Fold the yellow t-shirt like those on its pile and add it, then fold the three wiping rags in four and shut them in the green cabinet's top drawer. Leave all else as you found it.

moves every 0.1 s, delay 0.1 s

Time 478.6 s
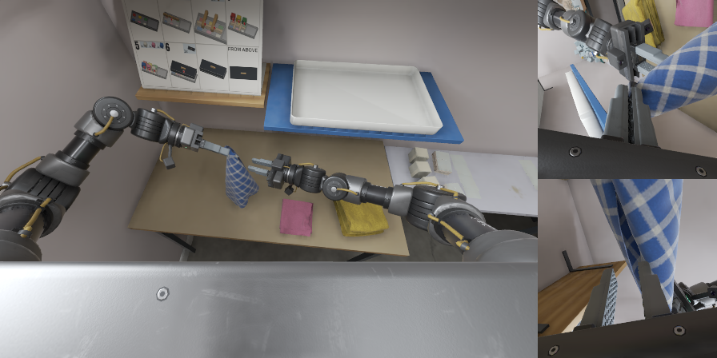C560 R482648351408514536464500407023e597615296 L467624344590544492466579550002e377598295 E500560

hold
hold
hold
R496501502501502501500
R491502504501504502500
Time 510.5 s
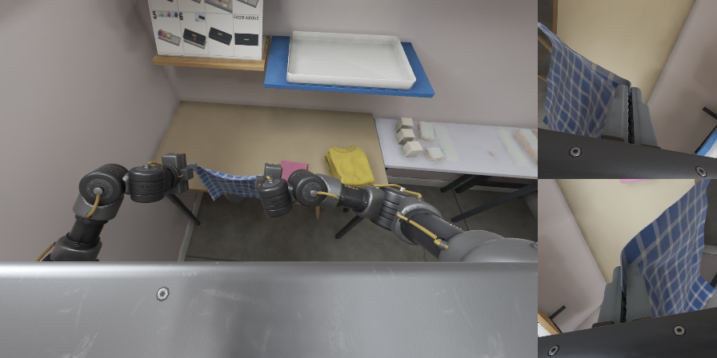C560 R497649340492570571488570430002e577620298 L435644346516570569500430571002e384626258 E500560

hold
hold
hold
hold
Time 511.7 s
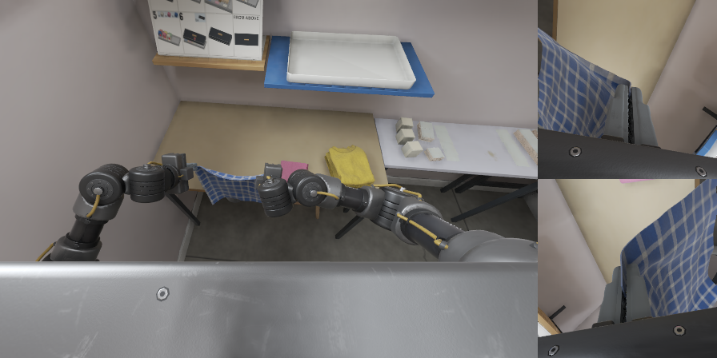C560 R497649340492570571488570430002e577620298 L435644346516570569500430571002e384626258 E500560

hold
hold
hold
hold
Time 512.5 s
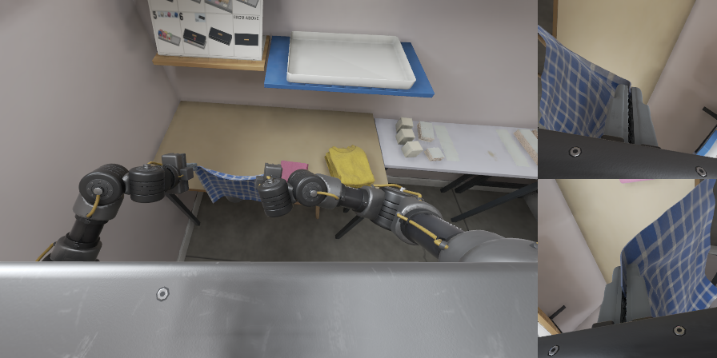C560 R497649340492570571488570430002e577620298 L435644346516570569500430571002e384626258 E500560

R500531501496500498500 L499531503496500502500
R500531501496501498500 L498532503496500502500
R499531500496501498500 L498531502496500503500
R499531500496500498500 L498531501496500503500
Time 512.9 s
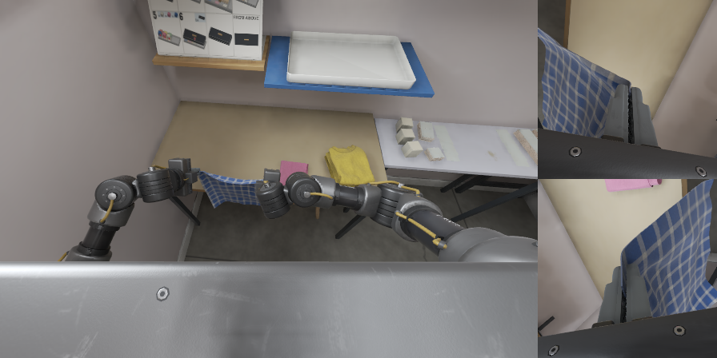C560 R497661341495573568489567426002e576618300 L434657347513575565502434575002e390631252 E500560

R499532500496500499500 L498531502496500503500
R500531500496500499500 L498531503496500502500
R500531501496501498500 L499531503495500502500
R500529501496500498500 L499529502496500502500
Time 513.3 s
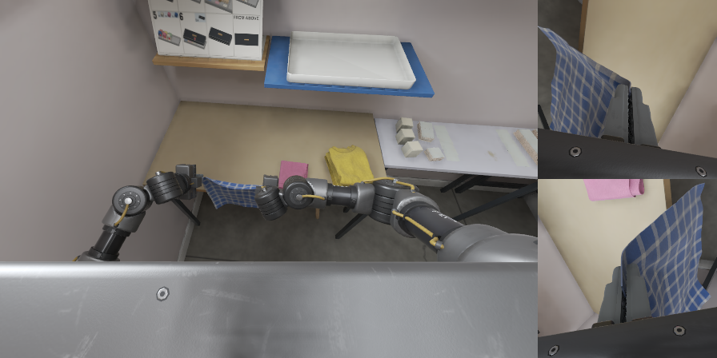C560 R497671341496576564490564424002e574617302 L434667348511578561504438579002e391632250 E500560

R499520500 L499519501497500502500
hold
R500501499500500500500
hold
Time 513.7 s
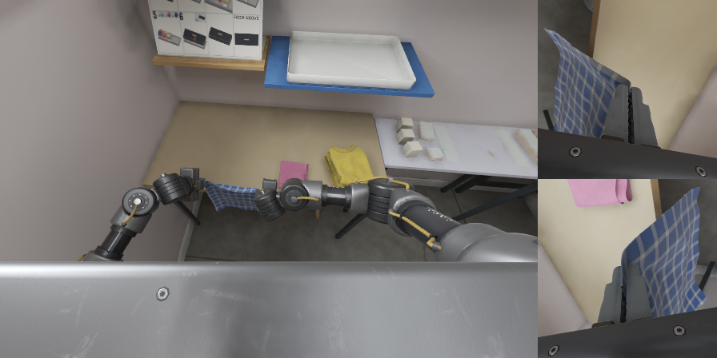C560 R497678341497578562491562422002e572617302 L433674348510581558506441581002e392632250 E500560

hold
hold
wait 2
B504500500
B514500500
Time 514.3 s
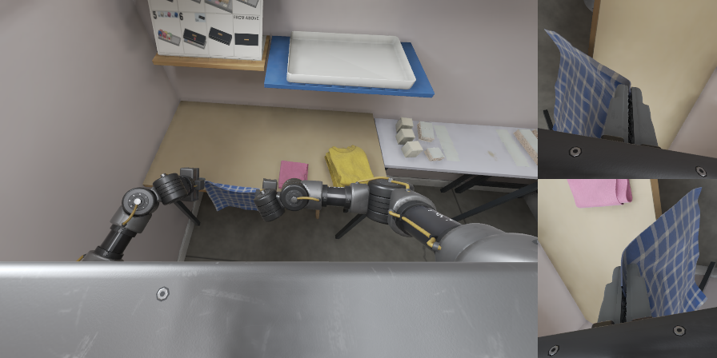C560 R497678341497578562491562422002e572617302 L433674348510581558505441581002e392632250 E500560

R500500501 B529500500
B544500500
B555500500
B561500500
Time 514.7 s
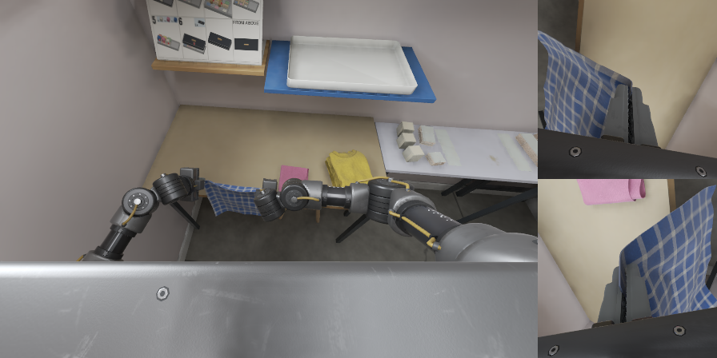C560 R497678342497578563491562422002e572617307 L433673349510581559506441580002e392632255 E500560

B561500500
B557500500
B548500500
B535500500
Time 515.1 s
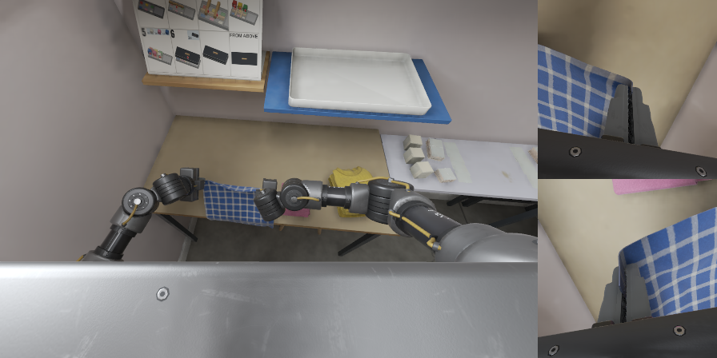C560 R497678341497578562491562422002e572617303 L433674348510581558506441581002e392632252 E500560

B520500500
hold
hold
hold
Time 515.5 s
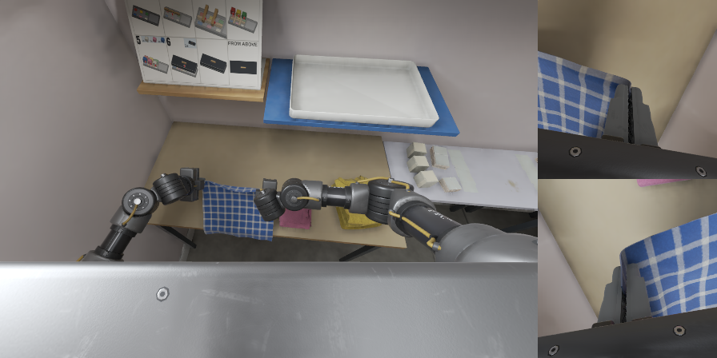C560 R497678340497578562491561422002e572617301 L433674348510581558506442581002e392632249 E500560

hold
L500501503
hold
hold
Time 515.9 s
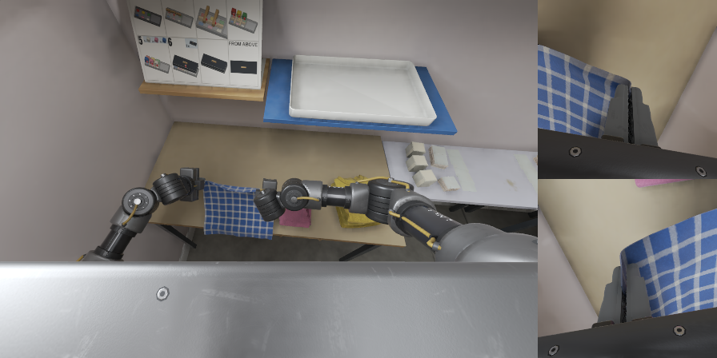C560 R497678341497578562491562422002e572617302 L433674348510581558506441581002e392632250 E500560

hold
hold
hold
hold
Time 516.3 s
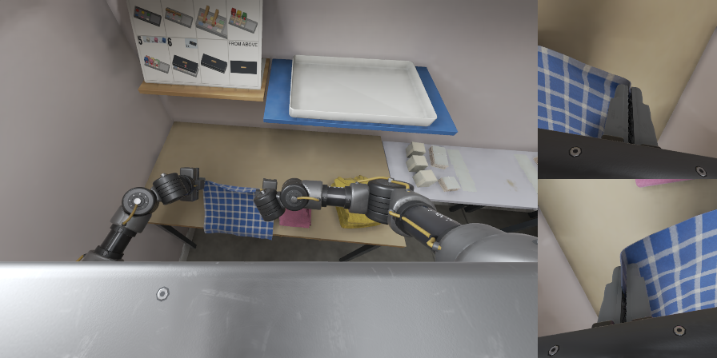C560 R497678341497578562491562422002e572617303 L433673348510581558506441581002e392632251 E500560

hold
hold
hold
R502503506 L500503507
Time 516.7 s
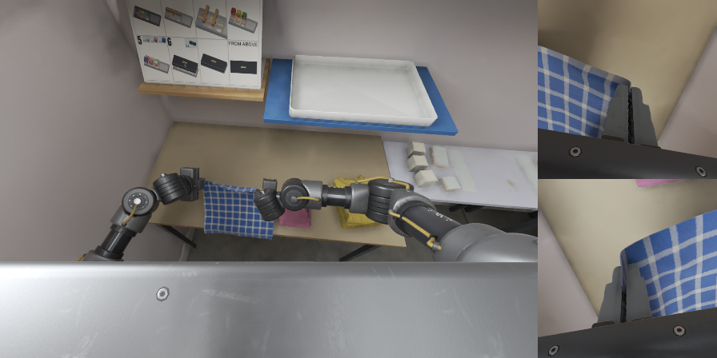C560 R497678341497578562491562422002e572617302 L433674348510581558506441581002e392632250 E500560

R503507513499500500500 L500507515499500500500
R504509519498500499500 L500510521498500501500
R503510520 L501511522
R504509519498500500500 L501511521499500501500
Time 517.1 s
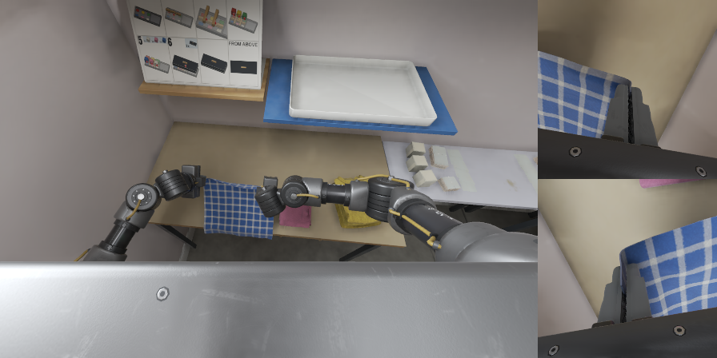C560 R498680346498579561491561421002e571616303 L433676354509582557506443582002e394632256 E500560

R504508518 L501510521499499500500
R504508518498500499500 L500509521499499501500
R504509519 L500510521
R504510520 L500511522499500501500
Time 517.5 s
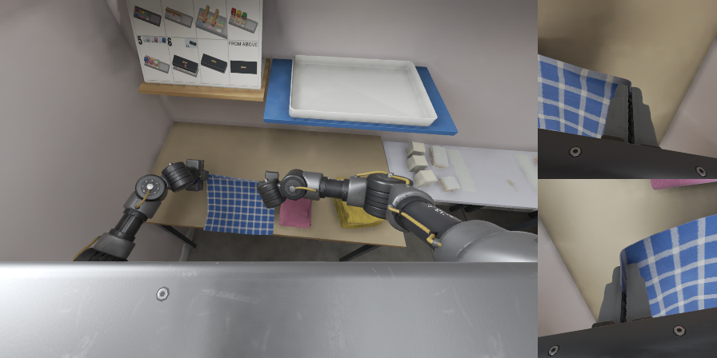C560 R499684353498580559491559420002e570614305 L433680362508583556506444582002e397632264 E500560

R503510521 L501511523
R503510521 L501512522
R503510521 L501511523
R503510522 L501512523
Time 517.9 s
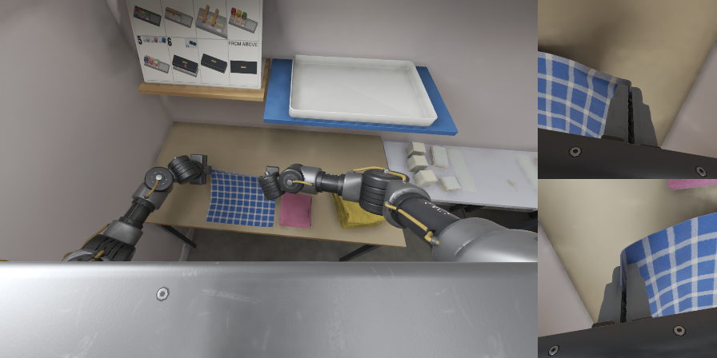C560 R500687360498581559492559420002e568613307 L434684369508583555506444583002e399631269 E500560

R503510521 L501511523
R504511522 L502512523
R504511521 L501511523
R503510521 L501512523
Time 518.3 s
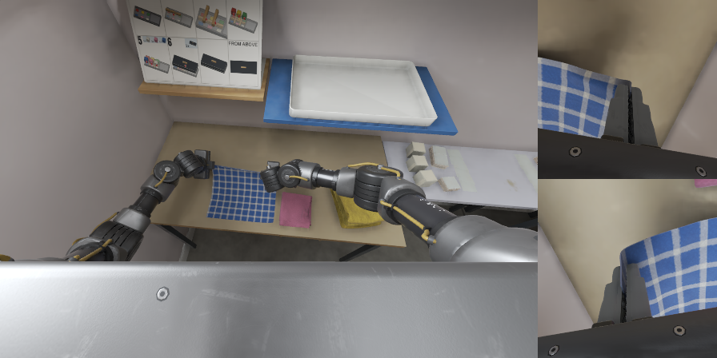C560 R501691368498581559491559420002e564611309 L435689378508583555506444583002e403629277 E500560

R503509520 L501511522
R502506513 L500507515
R502503506
L499500500
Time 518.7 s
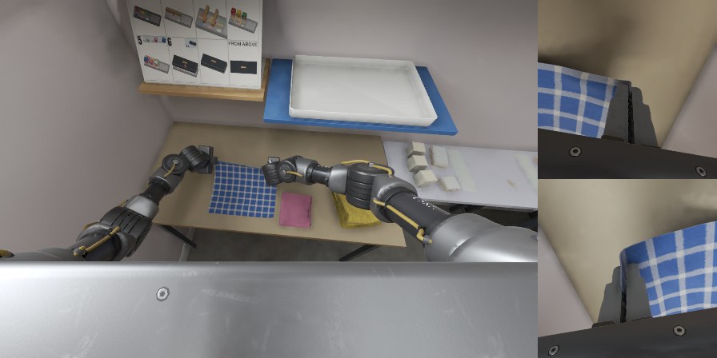C560 R501695375498581559491559420002e558610309 L435693386508583555506444583002e408626285 E500560

R501500499500500500500
hold
hold
hold
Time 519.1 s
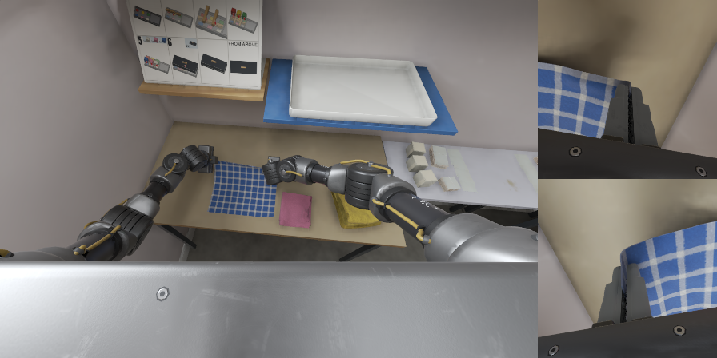C560 R501695376498581559491559420002e558610310 L435693386508583555506444583002e408626286 E500560

R502497493499500500500 L499496492
R502494487499500501500 L499491484
R502492483 L498487477
R502492482499500501500 L498486476
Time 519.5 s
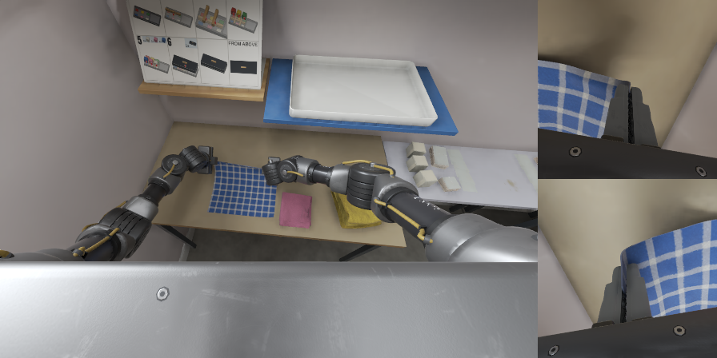C560 R501694373498581558491558419002e561610309 L435691383508583555506444583002e407627283 E500560

R502494480e514501499 L498489474
R502495479 L498492473
R501496477 L498495471e490509472
R501497477 L497495470
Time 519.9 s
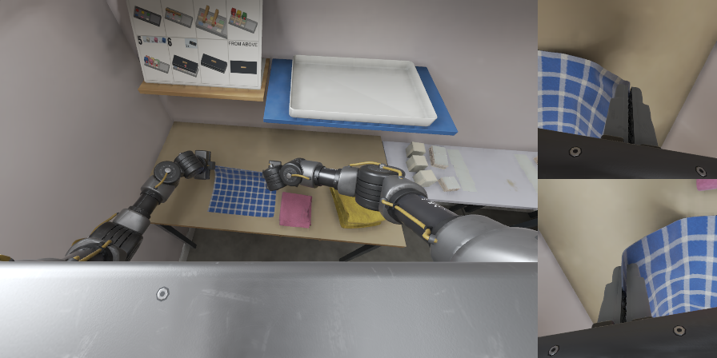C560 R501691366496581558491557419002e567611308 L435687373508583555506444583002e401630272 E500560

R501499478 L498498472
R501502481 L498501475
R501505482 L498505478
R501506483 L498506478
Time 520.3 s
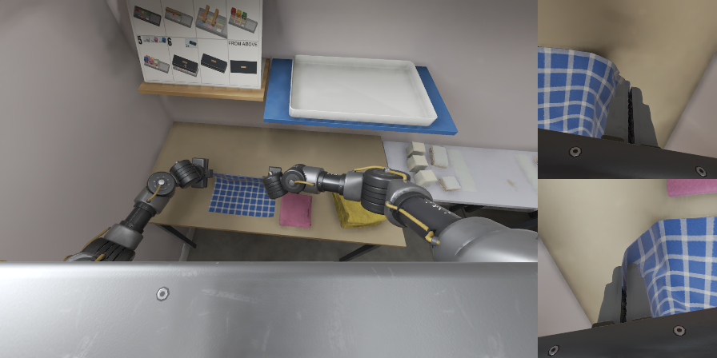C560 R501691359497582558491557419002e569613306 L435686364508583555506444583002e398632264 E500560

R501505483 L498505478
R501505483 L498506478
R501508482 L498510476
R500513481 L498516475
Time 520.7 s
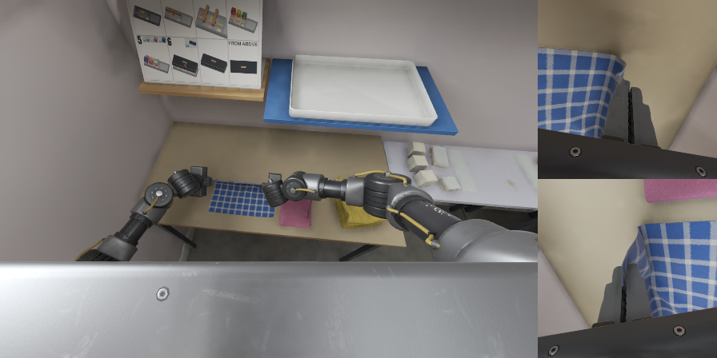C560 R501693352497582558490557419002e571615304 L434689356508583555506444583002e395632257 E500560

R500516480 L497519474
R500517481 L497521474
R500518483 L497522477
R500520485 L498525481
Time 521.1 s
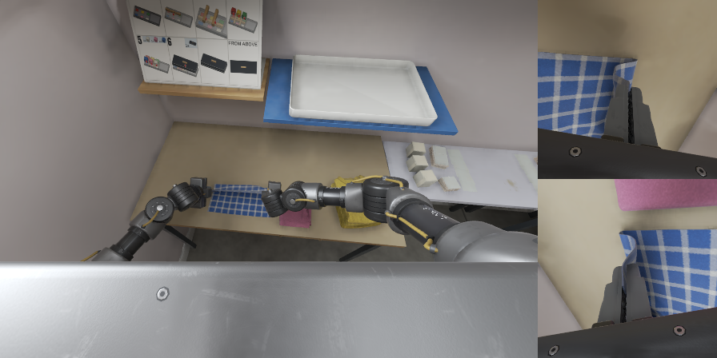C560 R501698346497582558491557419002e570617302 L434696347508583555506444583002e393633250 E500560

R500522487 L498526484
R501521489 L498525486
R501515492 L498518489
hold
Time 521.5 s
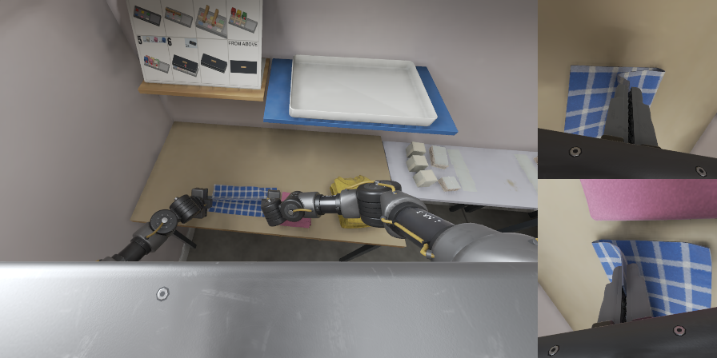C560 R501705342497582558491557419002e567619301 L433704342508583555506444583002e393633247 E500560

hold
hold
hold
R502501496499500500500 L499501499499500500500
R502501492498500500500 L498502498498500500500
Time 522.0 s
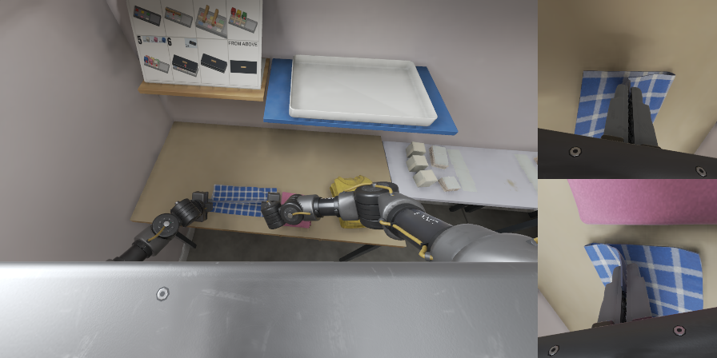C560 R500707341496582558491557419002e567619300 L433706340508583555506444583002e394633246 E500560

R502502489497500500500 L498503498497500500500
R502502490497500500500 L498503497497499501500
R502504490497500500500 L498504497497499501500
R502504491497500500500 L498504497
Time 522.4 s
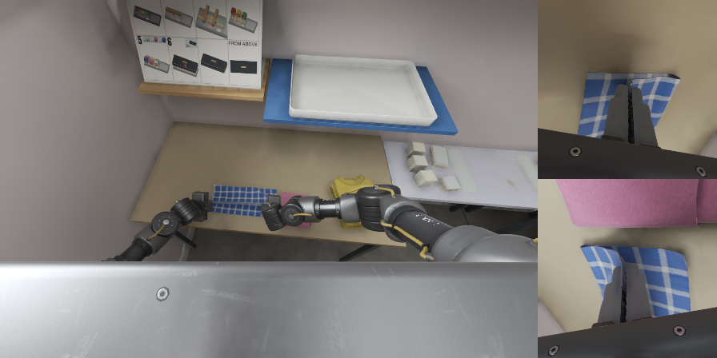C560 R501707337496584555490554416002e568620299 L433708340508585552506447585002e394634247 E500560

R501505491497500500500 L498504497497500501500
R501505493 L498504497
R502504495498500499500
L498501498499500500500
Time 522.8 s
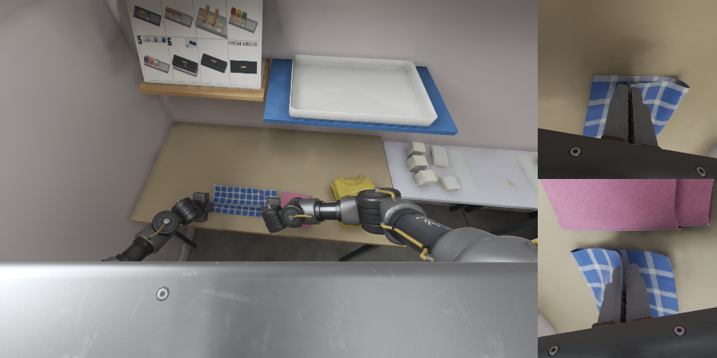C560 R500709334496585552490552415002e568621297 L433709339508586550507449586002e395634248 E500560

hold
R502500499500500500500
hold
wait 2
R499500499498500500500 L495500500499499501500
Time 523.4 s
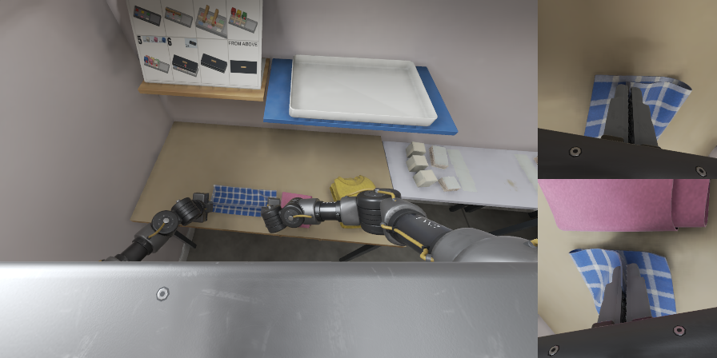C560 R500709334496585552491551415002e568621297 L433709339508586550507450586002e394634248 E500560

R497500498496500500500 L493500500498499501500
L493500500
hold
R501500499
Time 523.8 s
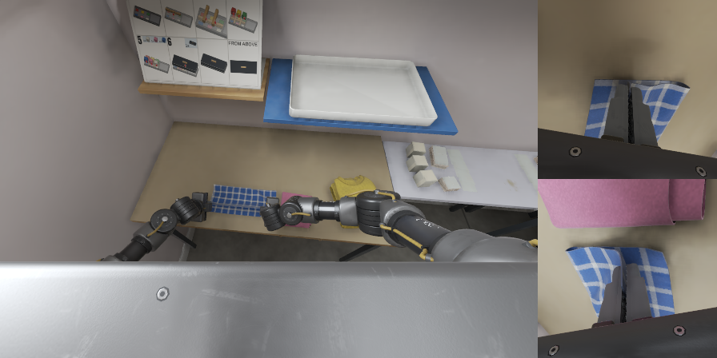C560 R499709334495587549490548413002e567622297 L432709339508587548506451587002e394633248 E500560

hold
hold
R501501494497500500522e501500499 L497500496497500501522
R500501488495500500500 L497501491495500501500
R500501484493500500500 L498501489494500501500
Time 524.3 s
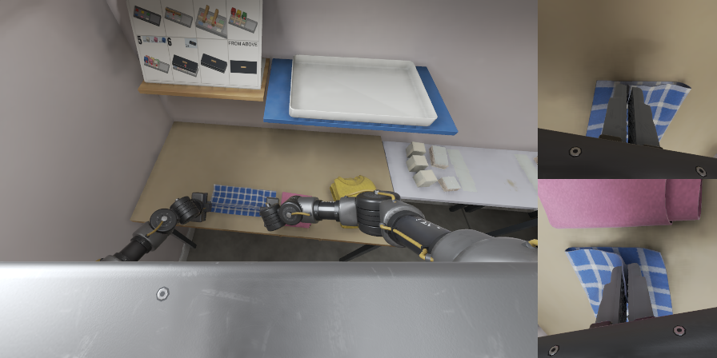C560 R499710332496588546490546412018e568622296 L431710338507589546507454589019e394633249 E500560

R498501483494499501500 L500502487494500501500
R499501484495499501500 L500500487495500500500
R499501485496500500500 L500500486495500500500
R499501485497500500500 L499500485
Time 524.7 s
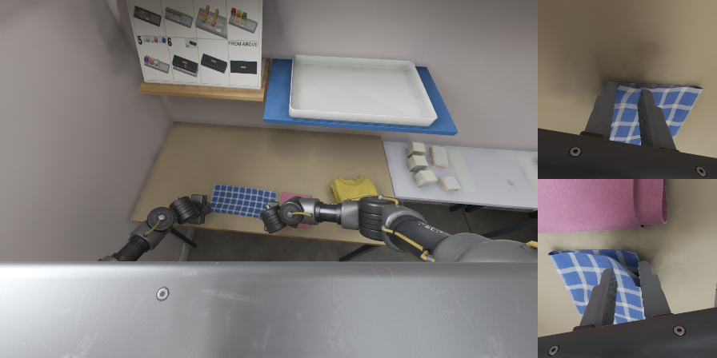C560 R499710326494591540491539409024e569625293 L431710333507592539507460591024e394633247 E500560

R499499484498500500500 L499499485497500500500e500501489
R500491486500502502500 L499491486500498499500
R502482488502504504500 L502482489502496498500
R508473496504508507500 L505474496504492496500
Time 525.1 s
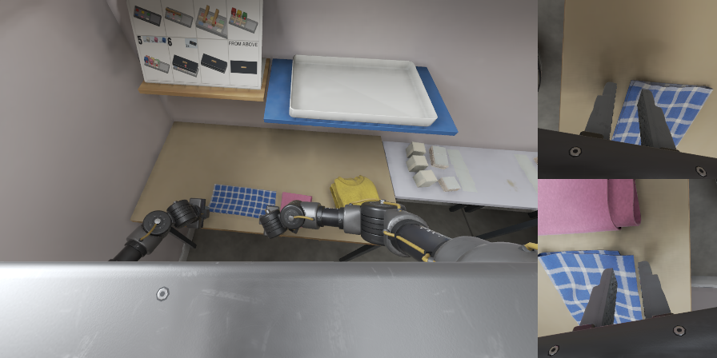C560 R499708321494592539489538408024e570626291 L431708328507592538505462592024e394634244 E500560

R514469503504511509500 L509470504503488493500
R518466509503513511500 L512468509502486491500
R519465510502513512500 L512467510502486491500
R520464510502513513500 L511466510502486491500
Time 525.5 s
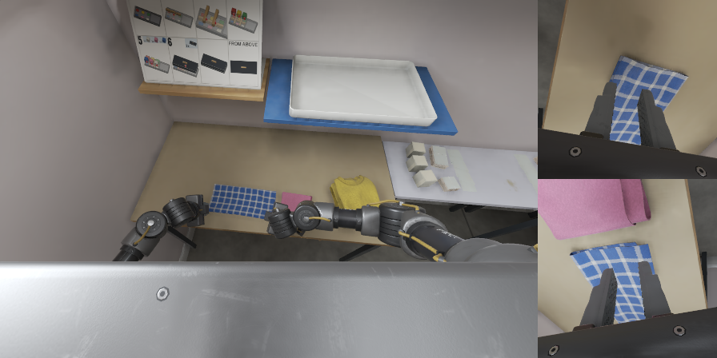C560 R504695323488589545469539413024e584625289 L434695330509590543486458590024e396635239 E500560

R518466509502512512500e531494494 L510468509502487492500
R512478506502509508500 L507479506501491495500
R505489503
R501499501 L500499501
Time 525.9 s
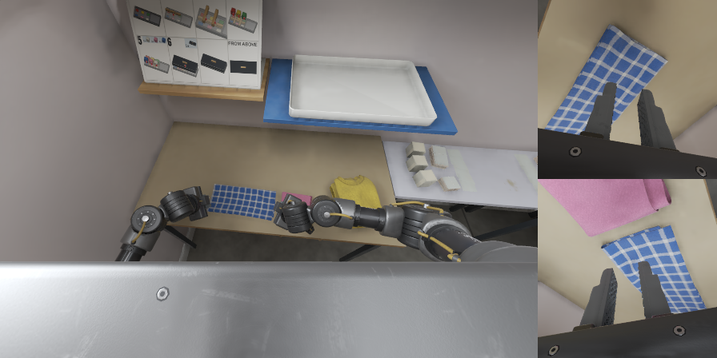C560 R509685325484586548455537419024e592623288 L437687332510588546471458586024e401637239 E500560

hold
hold
hold
hold
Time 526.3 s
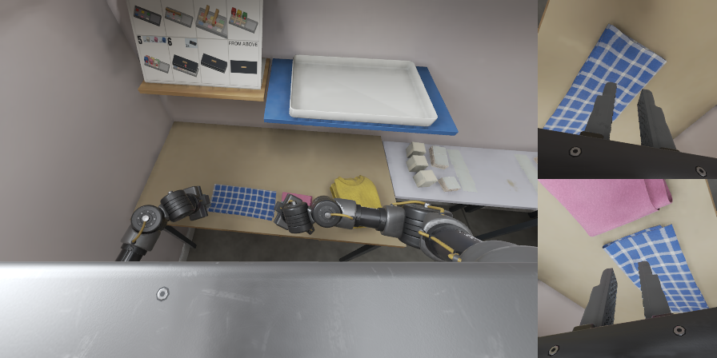C560 R509685325484586548455537419024e593623288 L437687332510588546471458586024e401637239 E500560

L501500500
L501500500
L501500500500500499500
hold
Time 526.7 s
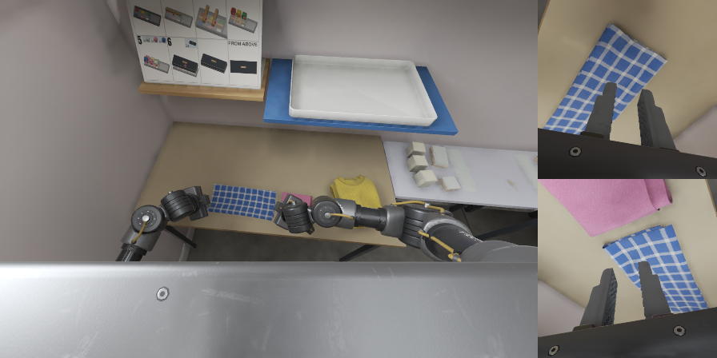C560 R509686325484586548455537419024e593623288 L437687332510588546471458586024e401637239 E500560

hold
hold
R508499500498506503506 L512500501499494497503
R516499500497511507500 L524501502497488495500
R523499500496515510500 L534502502496484493500
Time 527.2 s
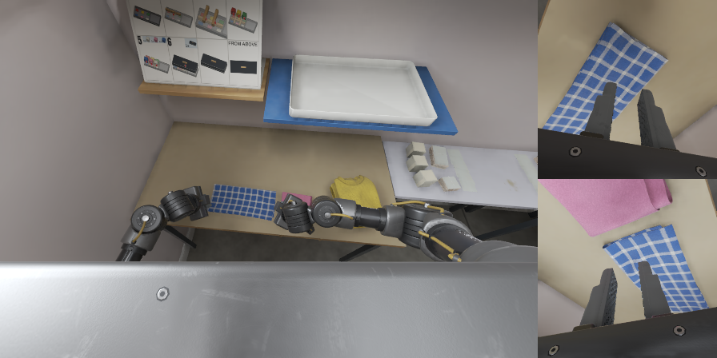C560 R511685325484586548451535420028e595624285 L440687332511588546467460585024e405638239 E500560

R525499501496516510500 L536502502496483493500
R524499501495516510500 L535502502496483492500
R523499500495516510500 L533503502496483492500
R522498500496516510500 L532503502496483492500
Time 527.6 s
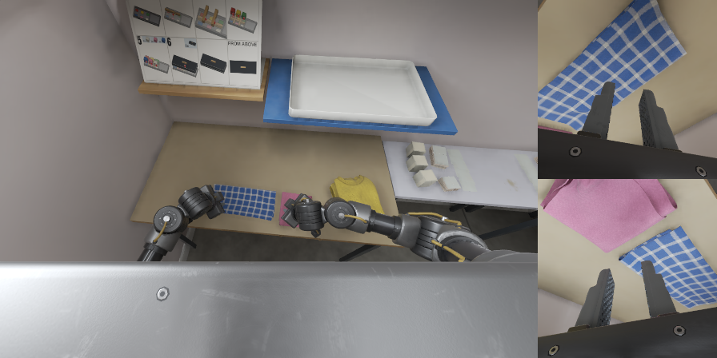C560 R518685326482587546434525429030e600625279 L451688333510590543448467579027e411640241 E500560

R522498501496516510500 L533503502496483492500
R523499501496516509500e516498483 L535502503496483492500
R523499501496516509500e514498485 L534503503496484493500
R520499501496517508500e510499486 L535507503497483494500
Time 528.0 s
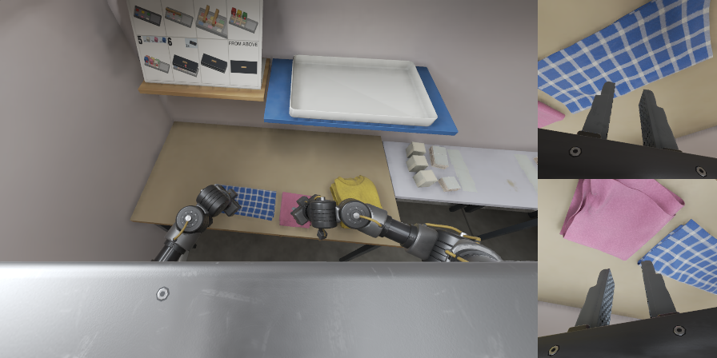C560 R527685326481587545418511443030e607625271 L463689334510591541429478567027e419641245 E500560

R516500501495518508500e504503486 L534513501497483495500
R514500502494518507500 L534516501497483496500
R514500502494518507500 L534516501497483496500
R514500502494518507500 L536516502497483496500
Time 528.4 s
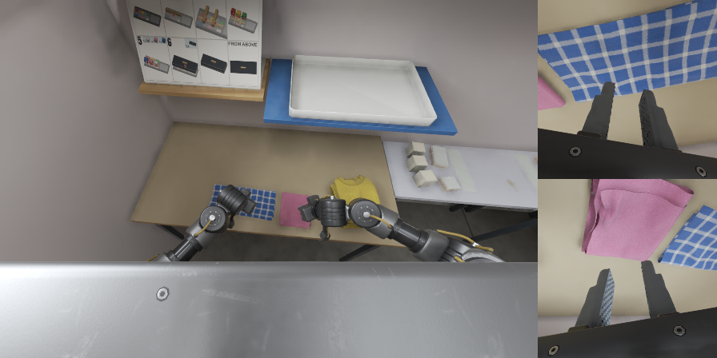C560 R534684326482588544407499463030e609626266 L476693335507592539415486550027e423641253 E500560

R514500501495518506500 L536516502497483497500
R514500501495518506500 L536516501497483497500
R514500501494519506500 L535516501497483496500
R514500501494519507500 L535516501496483496500
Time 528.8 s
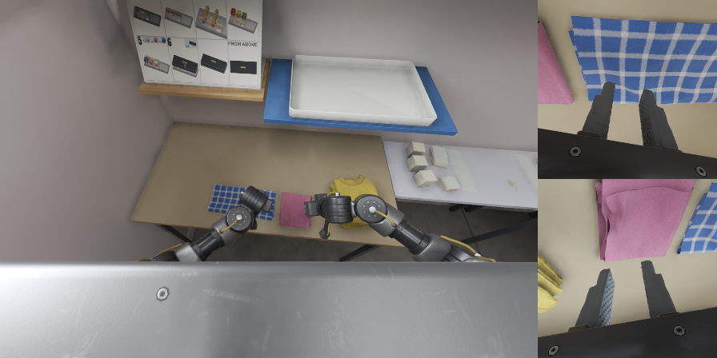C560 R539684327484590542402489486030e607628261 L490699336503593536405491530027e435640261 E500560

R513500501495518506500 L533515501497484496500
R509500500497511504500 L523509501498489498500
R504500501
R500500500499501500500
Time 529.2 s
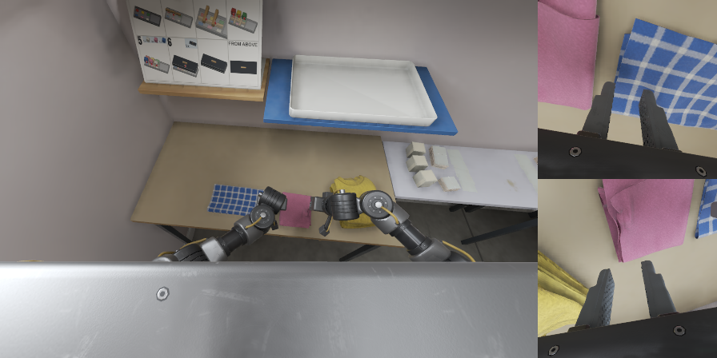C560 R544684327486591539402481509030e605630258 L502705336500594533401497510027e450637264 E500560

hold
hold
hold
hold
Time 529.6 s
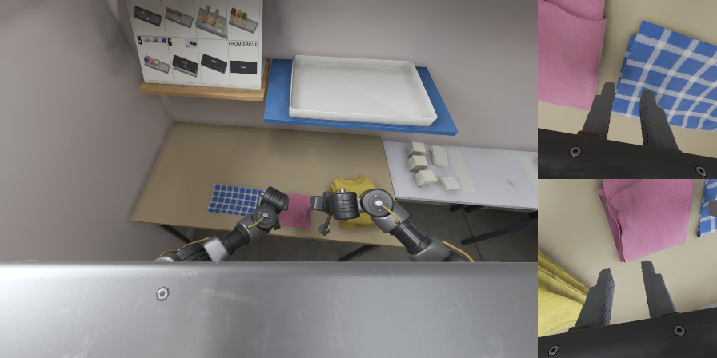C560 R544684327486591538402481510030e605630259 L502705336500594533401497510027e450637264 E500560

L501506500
L500513501e500499504
L500517502e499498507
L499517503e498498509
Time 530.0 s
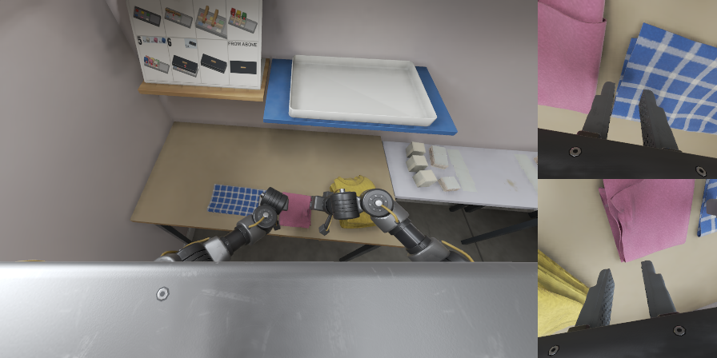C560 R544684327486591538402481510030e604630259 L502708337500594533401496510027e450637266 E500560

L500513502e501498506
L500510500e501499503
L501506500e501499502
L500506500e500499503
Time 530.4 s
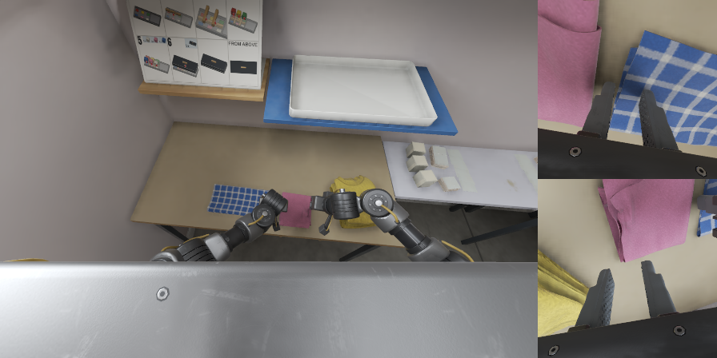C560 R544684327486591538402481510030e604630259 L502713337500594533401496510027e450636267 E500560

hold
hold
hold
hold
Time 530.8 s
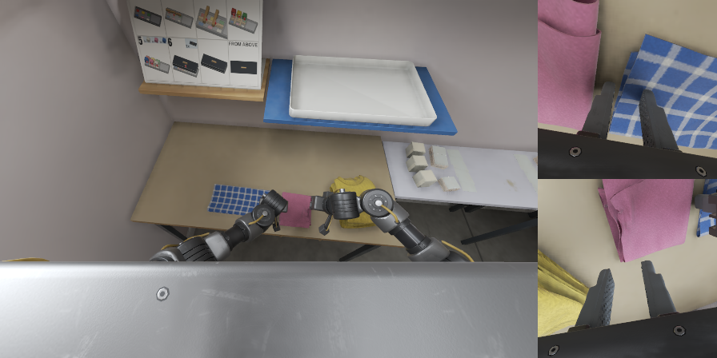C560 R544685327486591538402481510030e604630259 L502713337500594533401496510027e450636268 E500560

L499503500500500500497
hold
L498503500500500499496
hold
L498503500499500500497
